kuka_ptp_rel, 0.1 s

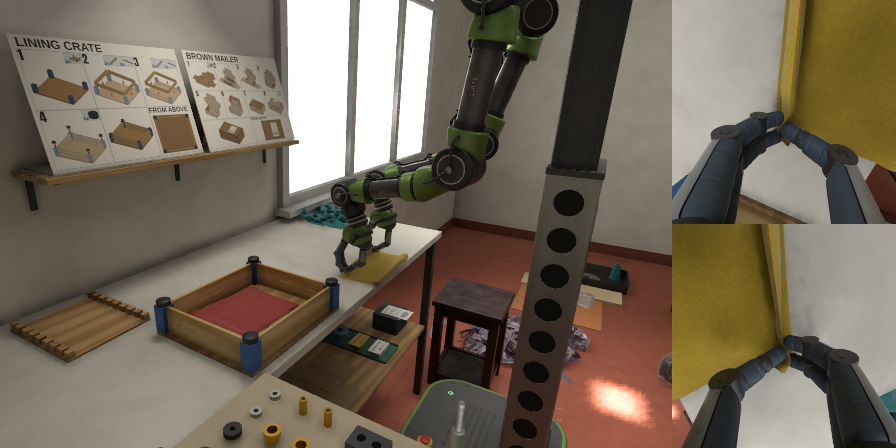R joints -28 10 64 10 -96 24, 446 -21 24, 28 2 -96, 96 6 28, 0, tips 0 -6 143, 12 8 145, -12 9 145. L joints -7 0 77 4 -100 10, 433 179 26, 28 2 -96, -96 -6 -28, 0, tips 0 5 143, 12 -7 145, -12 -7 146. Torso joints 789. Base. Camera -158 1223 553, 49 -81 -31, -85 -52 2

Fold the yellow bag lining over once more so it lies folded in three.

R: PTP_REL {A1 0.17, A2 0.34, A3 -0.36, A4 -0.06, A5 -0.01, A6 -0.17}
R: GRIP(10.9)
R: SET_thumb({thumb_x 0.0, thumb_y -6.2, thumb_z 2.1})
R: SET_index({index_x 0.0, index_y 4.0, index_z 0.9})
R: SET_middle({middle_x 0.0, middle_y 5.0, middle_z 0.8})
L: PTP_REL {A1 0.07, A2 0.10, A3 0.01, A4 -0.03, A5 -0.10, A6 -0.06}
L: GRIP(10.7)
L: SET_thumb({thumb_x 0.0, thumb_y 6.0, thumb_z 2.0})
L: SET_index({index_x 0.0, index_y -5.1, index_z 0.9})
L: SET_middle({middle_x 0.0, middle_y -5.2, middle_z 1.1})
